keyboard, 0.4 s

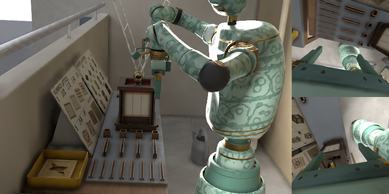R 63 337 1705, -1 100 -1, 100 1 -2, 110. L 56 371 1238, 0 100 0, -1 0 100, 110. Base. Camera 1415, 1 31 95, 100 -4 0

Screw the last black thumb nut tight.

R> d24 r5 w55
